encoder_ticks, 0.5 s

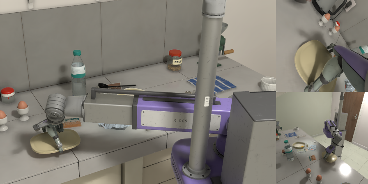R joints -77 90 145 -30 -77 50, 282 634 39, 0 -20 -98, 89 45 -9, 93, tips 25 -22 118, 22 131 99, 3 127 108, -8 26 67, -18 28 71. Torso joints 547. Camera -997 510 906, 88 -13 -46, -14 -99 2
1172,3075,145,1702,1173,2612,93,25,-22,118,22,131,99,3,127,108,-8,26,67,-18,28,71,547

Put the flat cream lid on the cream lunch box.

1266,3108,99,1756,1225,2426,93,24,-19,119,21,131,99,4,123,110,-8,26,68,-16,28,70,547
